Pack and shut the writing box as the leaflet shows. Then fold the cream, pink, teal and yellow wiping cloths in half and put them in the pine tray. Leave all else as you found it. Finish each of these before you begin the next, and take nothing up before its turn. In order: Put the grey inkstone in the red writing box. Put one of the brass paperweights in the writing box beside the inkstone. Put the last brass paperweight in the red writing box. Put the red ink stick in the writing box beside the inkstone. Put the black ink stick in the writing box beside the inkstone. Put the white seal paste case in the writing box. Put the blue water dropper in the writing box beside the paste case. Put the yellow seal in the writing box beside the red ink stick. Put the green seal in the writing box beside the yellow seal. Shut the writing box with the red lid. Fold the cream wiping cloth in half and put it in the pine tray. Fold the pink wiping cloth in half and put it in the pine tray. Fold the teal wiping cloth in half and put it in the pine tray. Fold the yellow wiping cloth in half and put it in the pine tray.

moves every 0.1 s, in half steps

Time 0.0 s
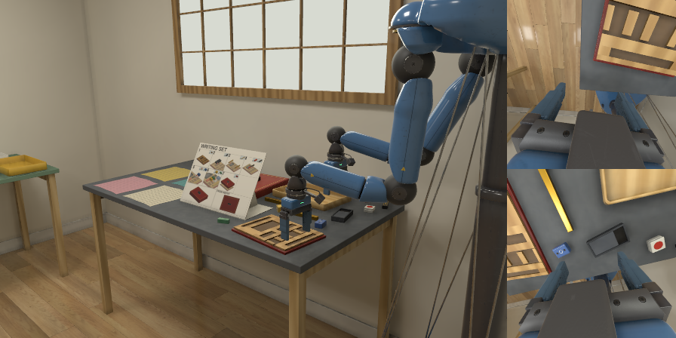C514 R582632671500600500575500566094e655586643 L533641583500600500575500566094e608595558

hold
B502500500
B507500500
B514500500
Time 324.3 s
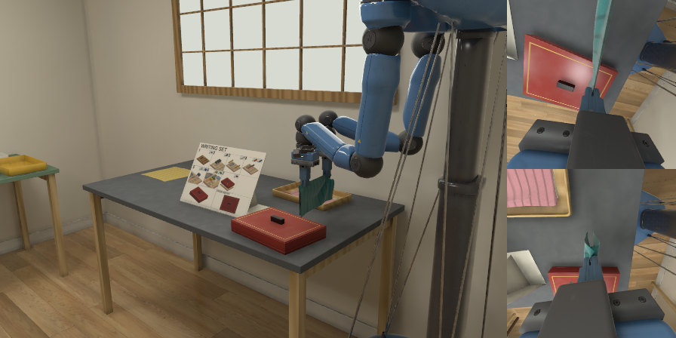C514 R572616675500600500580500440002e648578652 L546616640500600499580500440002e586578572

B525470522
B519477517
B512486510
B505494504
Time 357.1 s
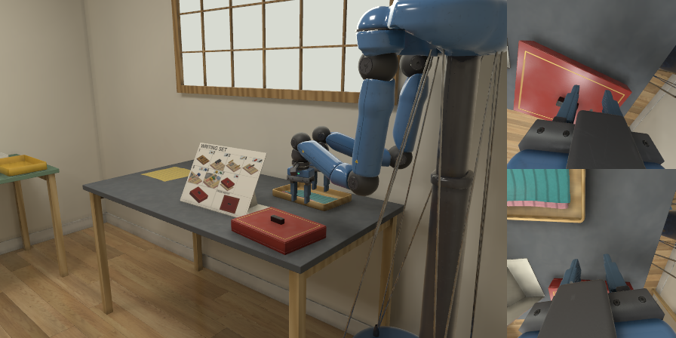C514 R569634683500600500583500444045e644596666 L544634647500600500583500444045e587596583

B495507496
B488514491
B482522486
B478528483
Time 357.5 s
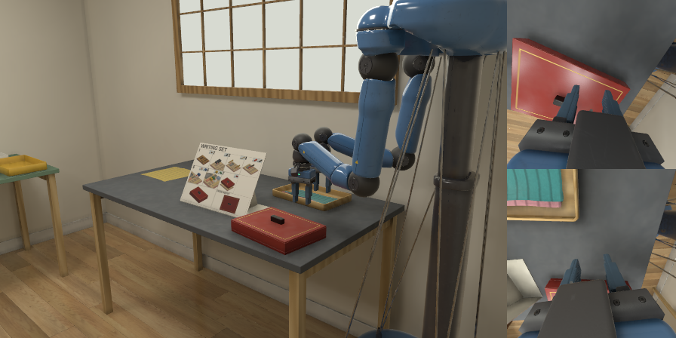C514 R570634680500600500582500442045e646596659 L545634644500600500582500442045e587596577

B474533481
B472536479
B471537477
B472536477
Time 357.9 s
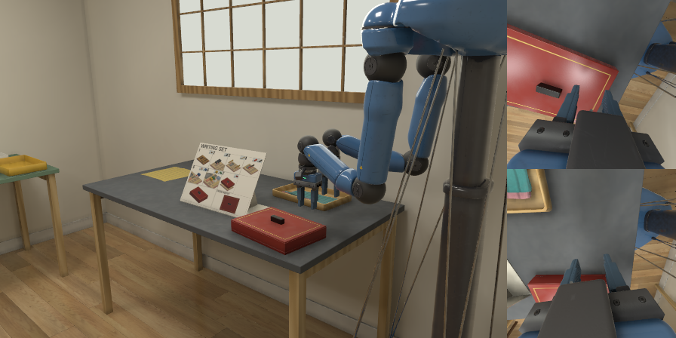C514 R577633662500600500577500436045e650596639 L549634628500600501577500437045e586596560

B474533479
B477529482
B481524485
B486518489
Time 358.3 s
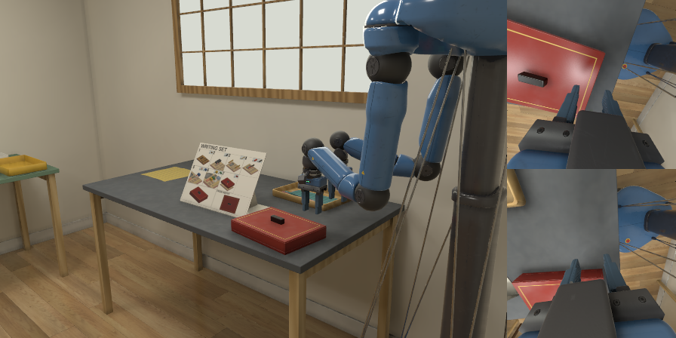C514 R581633648500600501573500432045e653596621 L551634616500600501574500432045e585596547

B492510494
B497504497
B500502497
B499505494
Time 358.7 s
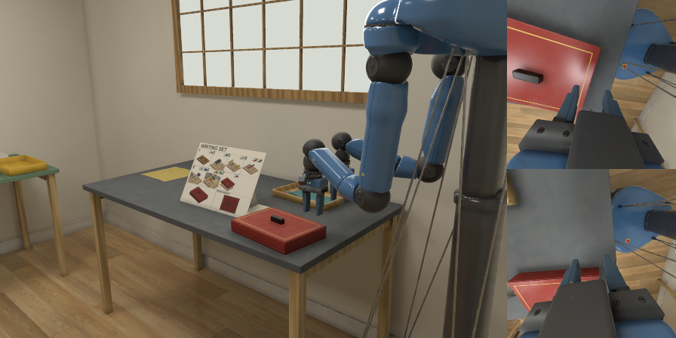C514 R582634646500600501572500431045e653596617 L551634614500600501573500431045e584596544

B497510490
B495516486
B494520482
B493523478
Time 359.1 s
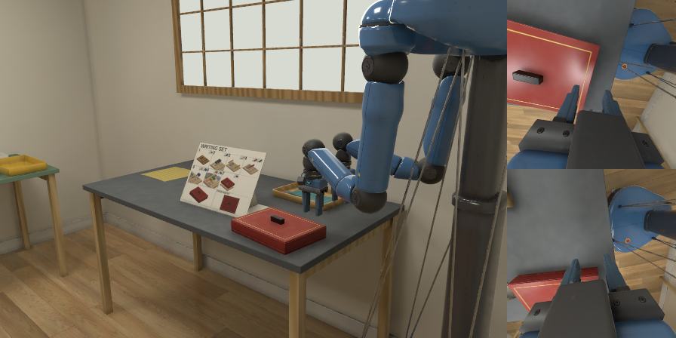C514 R582634643500600500570500428045e653596611 L551634612500600500570500428045e580596541

B493526474
B492529471
B492532468
B491535465
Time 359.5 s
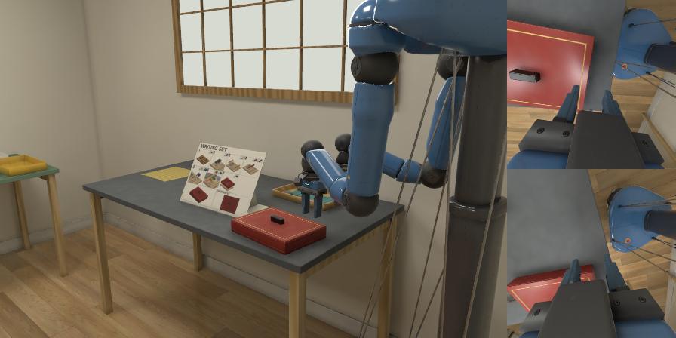C514 R583634636500600500563500422045e651596598 L549634609500600500563500422045e572596534

B490539462
B489542459
B488544456
B488546454
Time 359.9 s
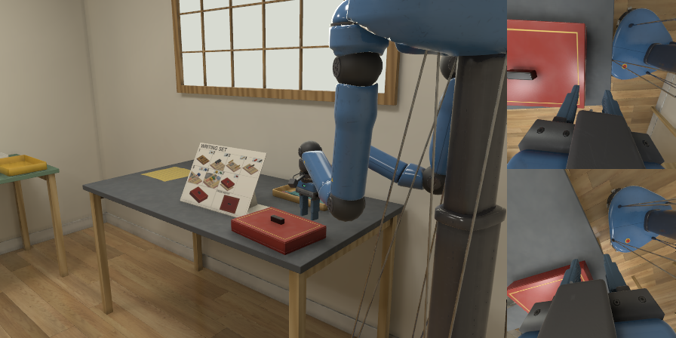C514 R584634626500600500553500415045e646596580 L546634603500600500553500415045e560596527

B488548453
B488550452
B488551450
B487552448
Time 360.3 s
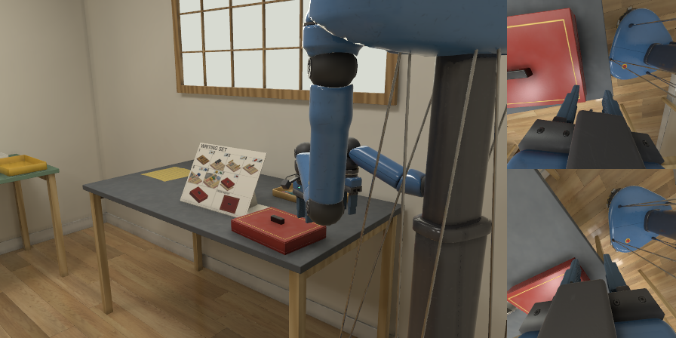C514 R582634614500600500539500408045e637596559 L542634597500600500540500408045e544596520

B487553448
B487554447
B487554447
B487553447
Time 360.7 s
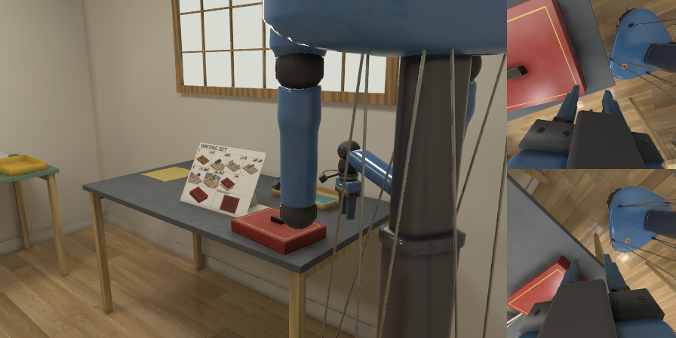C514 R579634603500600500526500403045e624596539 L537634592500600500526500403045e525596515

B487553448
B487552449
B487551450
B488550450
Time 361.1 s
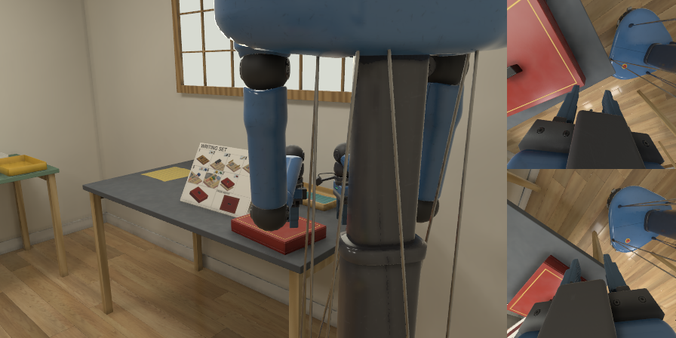C514 R574634592500600500510500401045e608596521 L531634587500600500510500401045e507596513

B488548452
B488546454
B489544457
B490542459
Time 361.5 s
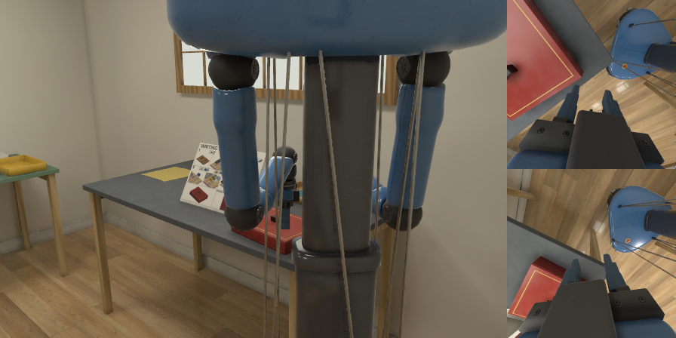C514 R567634581500600500494500400045e592596508 L524634584500600500494500400045e491596514

B490539461
B490536464
B491533468
B492530471
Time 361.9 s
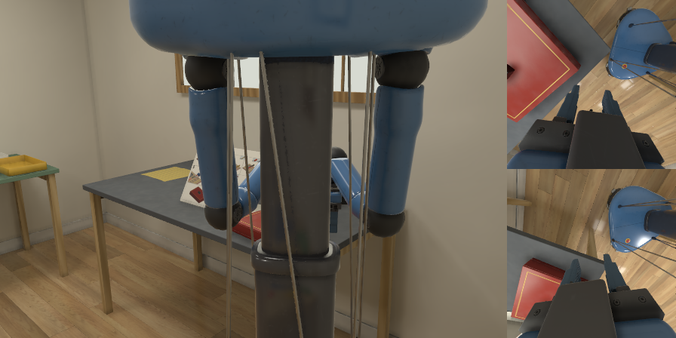C514 R561634575500600500483500402045e577596499 L518634582500600500483500401045e478596516

B493526474
B494522477
B495519481
B496515485
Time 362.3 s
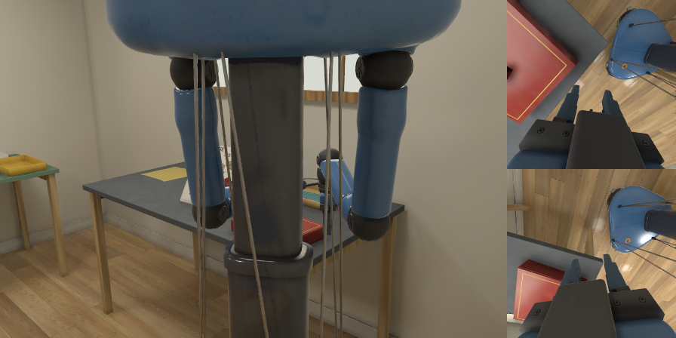C514 R558634571501600500476500403045e568596494 L515634582501600500476500403045e470596519

B496511489
B497507493
hold
hold
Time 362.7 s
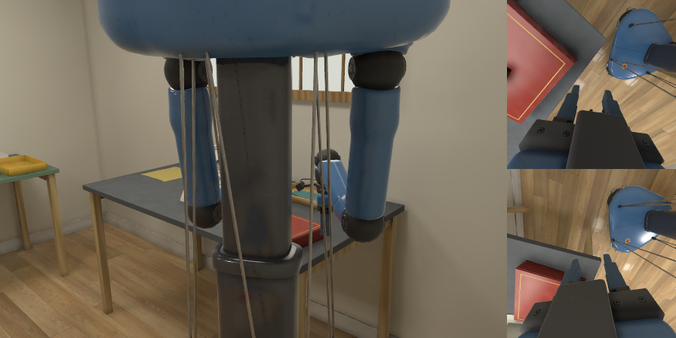C514 R556634569501600500473500404045e565596493 L514634581501600500473500404045e467596519

hold
hold
hold
hold
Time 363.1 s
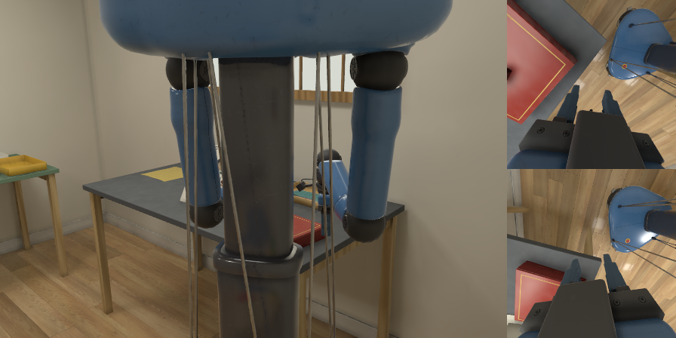C514 R556634569500600500473500404045e565596493 L514634581500600500474500404045e467596519

hold
B501501500
B502504499
B503508499
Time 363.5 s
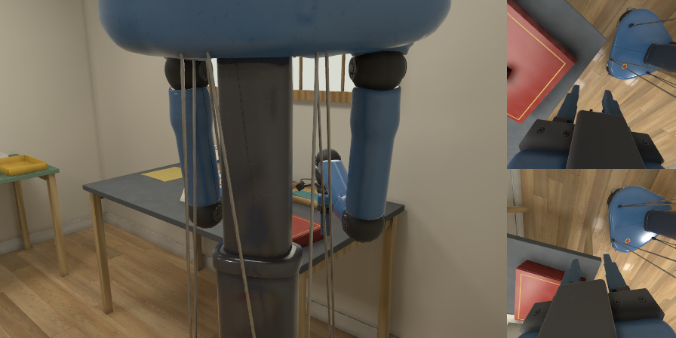C514 R556634570500600500473500404045e564596493 L514634581500600500473500404045e467596520

B505513498
B507516498
B509520497
B510523496
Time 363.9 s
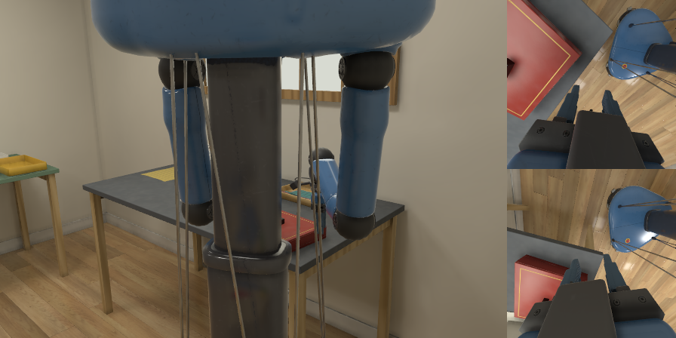C514 R552634573500600500473500404045e559596497 L510634585500600500473500404045e461596525

B511527496
B512530496
B514533495
B516536494
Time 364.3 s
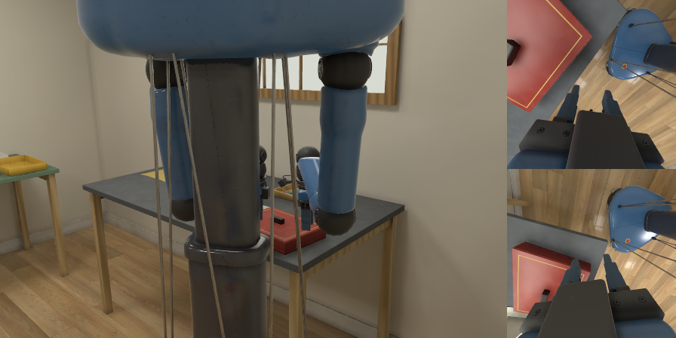C514 R541634582500600500471500404045e548596505 L499634595500600500471500404045e451596534

B517539494
B518543493
B520546493
B521548492
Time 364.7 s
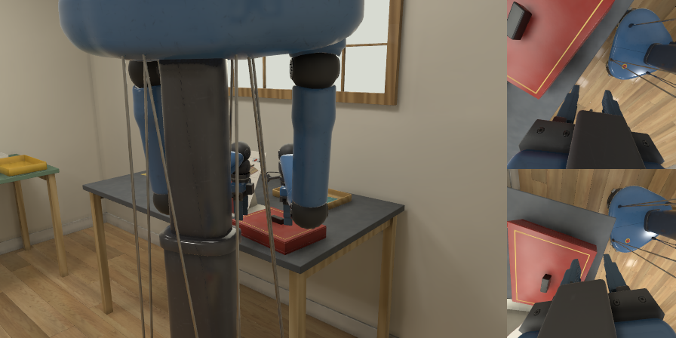C514 R527634594500600500469500405045e532596517 L486634608500600500469500405045e436596548

B522550492
B523553492
B524555492
B525557491
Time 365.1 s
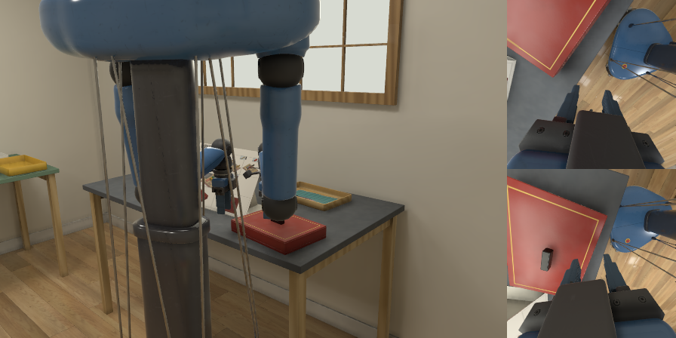C514 R510634610500600500467500406045e514596533 L469634625500600500467500406045e418596566

B525559491
B526562490
B527563490
B528564490
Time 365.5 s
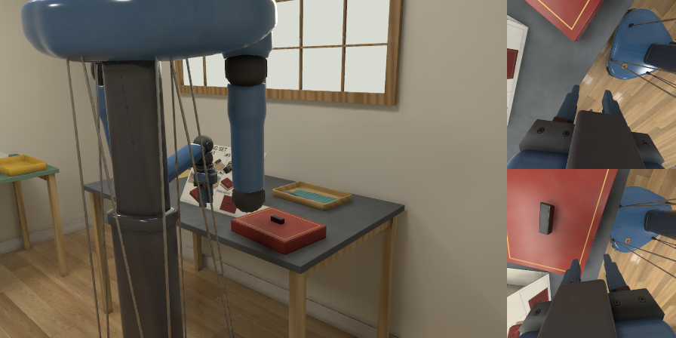C514 R491634628500600500464500407045e492596551 L450634644500600500464500407045e398596587

B529565490
B529566490
B529567490
B529568490
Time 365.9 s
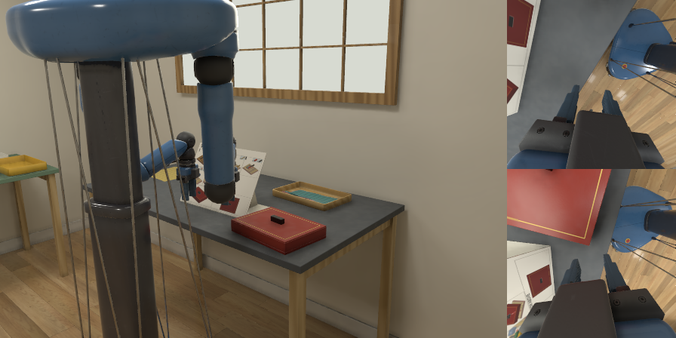C514 R474634647500600500462500408045e470596572 L433634664500600500462500408045e376596611

B530568489
B530568489
B530568489
B529568490
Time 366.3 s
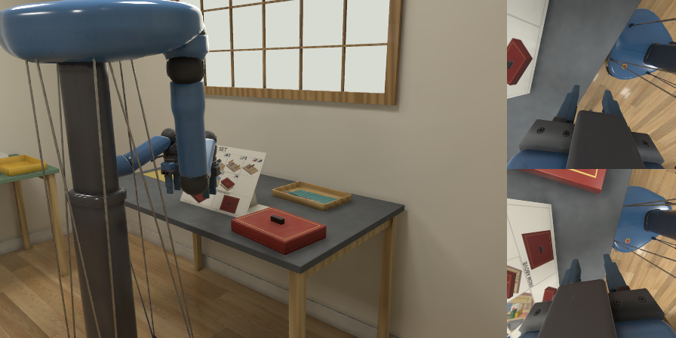C514 R451634671500600500458500409045e447596594 L411634690500600500458500409045e355596637

B529568490
B529567490
B529566489
B528565490
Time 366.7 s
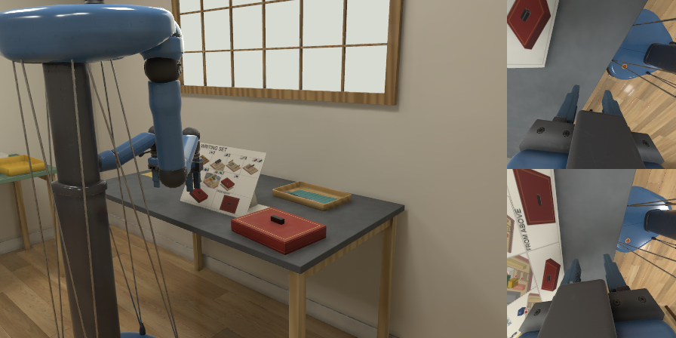C514 R434634691500600500456500410045e426596617 L395634711501600500456500410045e335596662

B527564490
B527562490
B527561490
B526559491
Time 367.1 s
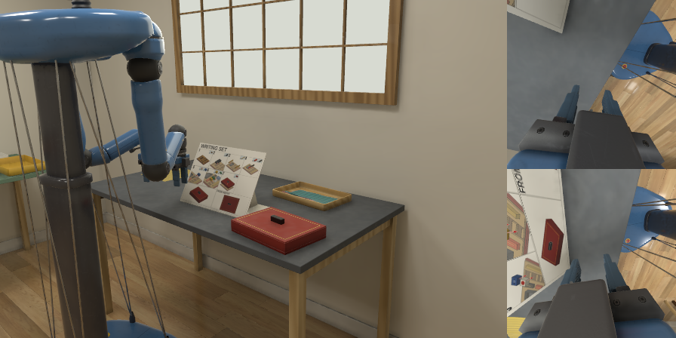C514 R415634715500600500453500412045e406596638 L376634736501600500453500412045e317596686

B524557492
B523555492
B523553492
B522551492
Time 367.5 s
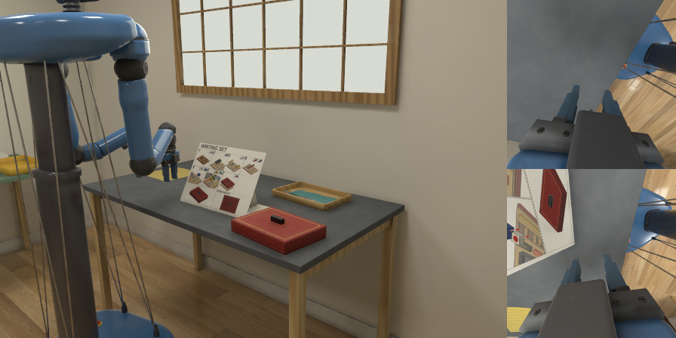C514 R400634735500600500450500413045e390596658 L362634756501600500451500413045e302596708

B521548492
B519545493
B518541494
B517539494
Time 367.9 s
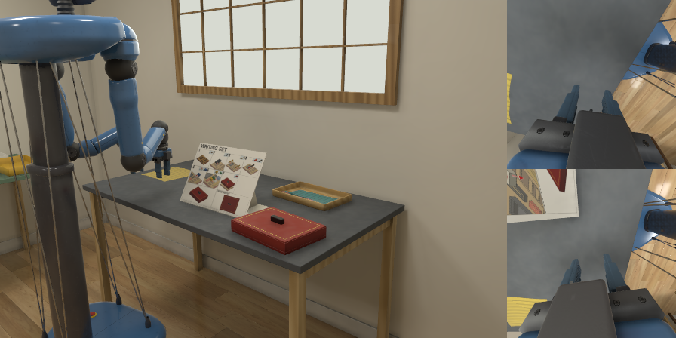C514 R389634751500600500448500414045e376596674 L351634774501600500449500414045e290596726

B516536494
B514533495
B512529496
B511526496
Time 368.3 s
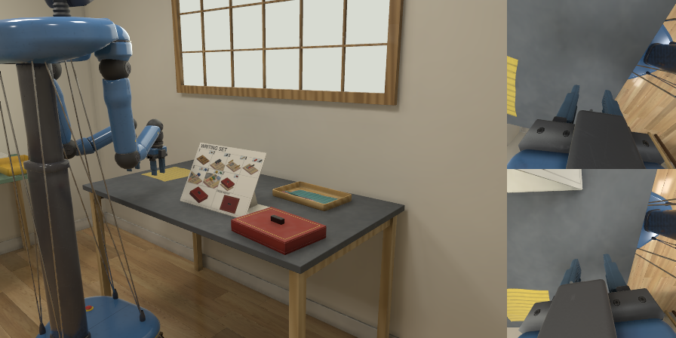C514 R380634763500600500447500415045e367596687 L343634786501600500447500415045e281596740

B510522496
B508519497
B506515498
B505512498
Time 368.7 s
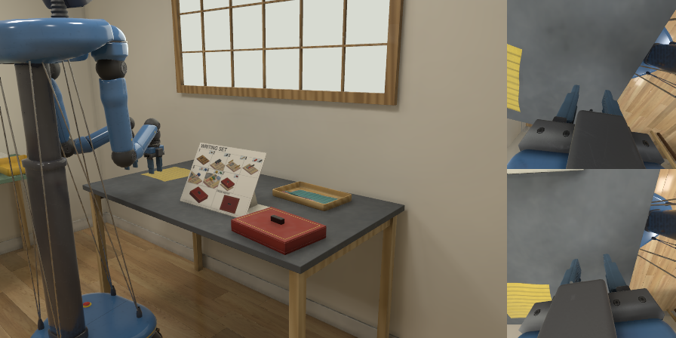C514 R376634770500600500446500416045e362596694 L339634794501600500446500416045e276596748

B503508499
hold
hold
hold
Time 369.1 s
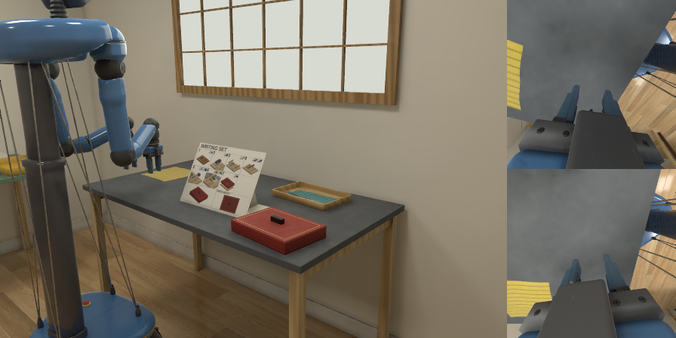C514 R374634772501600500446500416045e360596695 L338634795501600500446500416045e275596750

hold
hold
hold
hold
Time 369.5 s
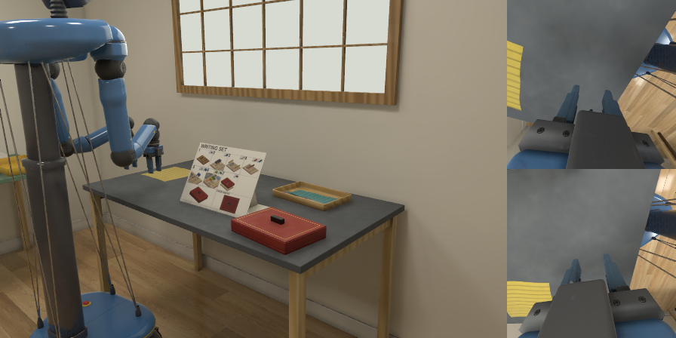C514 R375634771500600500446500416045e360596695 L338634795500600500446500416045e275596750

hold
hold
hold
B502503500
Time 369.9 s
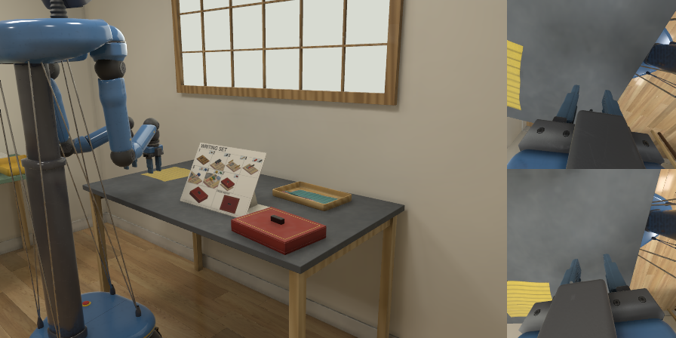C514 R375634771500600500446500416045e360596695 L338634795500600500446500416045e275596750

B509511499
B518521497
B525529497
B529534497
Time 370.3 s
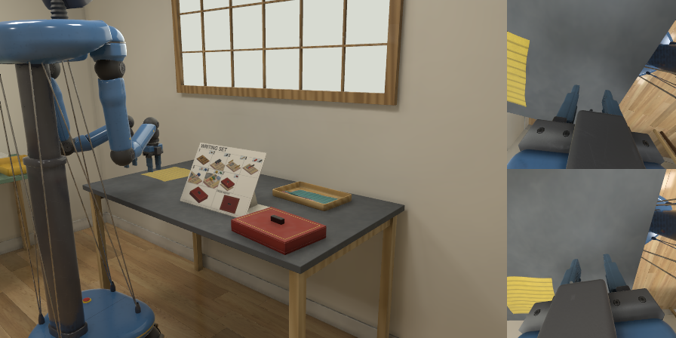C514 R372633780500600501446501416045e357596705 L336633804500600501446501416045e272596760

B528533497
B524527497
B515517498
B505507498
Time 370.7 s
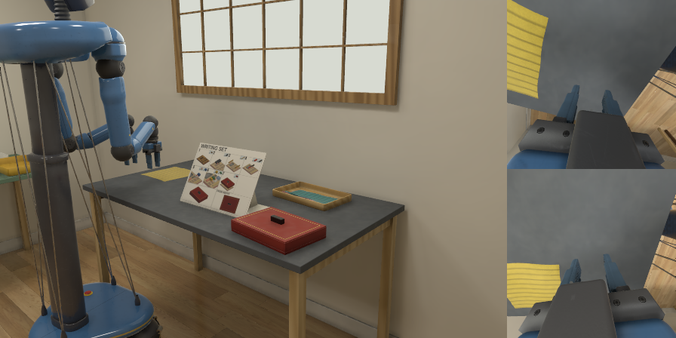C514 R368634798501600499445500417045e353596720 L331634822501600499445500416045e268596776

hold
hold
hold
hold
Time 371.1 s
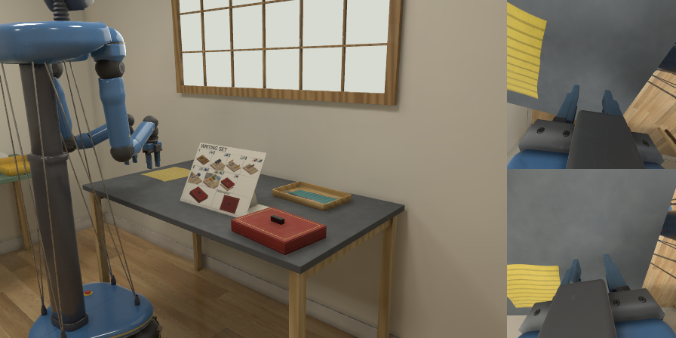C514 R368633794500600500445500417045e353596719 L332633819500600500445501417045e268596775

hold
hold
hold
hold
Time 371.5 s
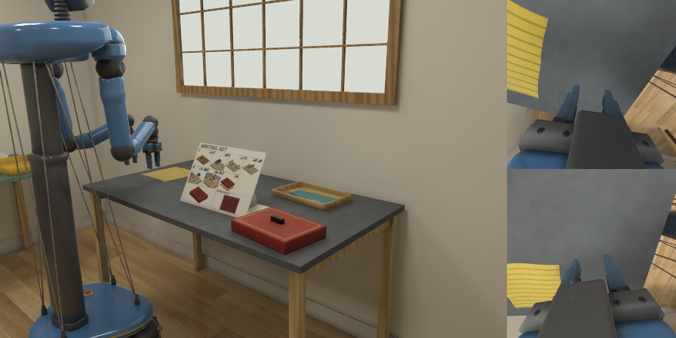C514 R368634796500600500445500417045e352596720 L332634820500600500445500417045e268596776

hold
R503496507 L503496507
R505494520500502500500 L506494522500502500500
R511488537 L513490540
